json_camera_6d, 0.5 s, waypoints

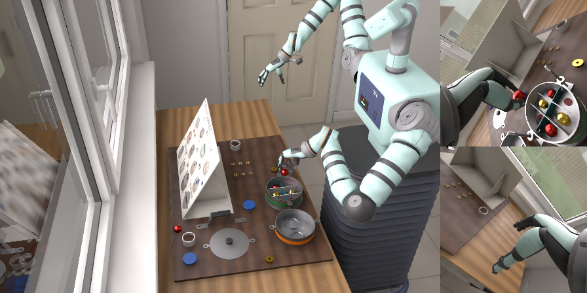R 231 -282 1832, 5 80 60, -99 12 -8, 81, tips 13 -10 103, 18 89 104, 3 90 105. L 241 85 1518, -16 81 57, 96 25 -8, 11, tips 12 -23 105, 13 -57 106, 5 -36 58. Base. Camera 1954, -4 -79 -61
{"right": {"position": [0.231, -0.282, 1.832], "rotation": [0.134, 0.594, -0.793, -0.990, 0.117, -0.079], "gripper": 0.081, "thumb": [0.013, -0.010, 0.103], "index": [0.018, 0.089, 0.104], "middle": [0.003, 0.090, 0.105]}, "left": {"position": [0.241, 0.085, 1.518], "rotation": [0.207, -0.535, 0.819, 0.965, 0.251, -0.080], "gripper": 0.011, "thumb": [0.012, -0.023, 0.105], "index": [0.013, -0.057, 0.106], "middle": [0.005, -0.036, 0.058]}, "base": [0.000, 0.000, 0.000]}

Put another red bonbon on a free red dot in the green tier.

{"right": {"position": [0.231, -0.282, 1.832], "rotation": [0.133, 0.595, -0.792, -0.990, 0.117, -0.079], "gripper": 0.081, "thumb": [0.013, -0.010, 0.103], "index": [0.018, 0.089, 0.104], "middle": [0.003, 0.090, 0.105]}, "left": {"position": [0.262, 0.110, 1.600], "rotation": [0.446, -0.500, 0.742, 0.878, 0.405, -0.255], "gripper": 0.000, "thumb": [0.013, -0.028, 0.104], "index": [0.013, -0.052, 0.105], "middle": [0.005, -0.036, 0.059]}, "base": [0.000, 0.000, 0.000]}
